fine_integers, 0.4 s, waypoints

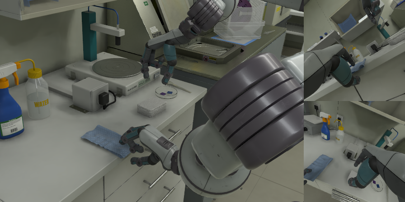R 621 156 161, 2 21 -98, 100 -8 1, 31, tips 21 22 154, 22 93 155, 9 54 93. L 586 367 6, 77 -4 -64, -63 5 -77, 27, tips 22 -25 153, 22 -91 154, 8 -54 93. Camera 166 1066 594, 40 -79 -46, -88 -48 5
62080,15644,16099,-22019,-20246,-2439,3102,2119,2238,15350,2164,9323,15475,881,5436,9302,58591,36702,631,-16424,17602,-8218,2668,2151,-2538,15285,2214,-9068,15435,841,-5424,9251

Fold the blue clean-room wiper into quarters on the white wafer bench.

62117,15631,16068,-22017,-20234,-2431,3098,2143,2211,15340,2110,9362,15452,877,5423,9285,60321,36446,207,-15818,17210,-8831,2651,2167,-2532,15284,2209,-9041,15424,841,-5442,9257
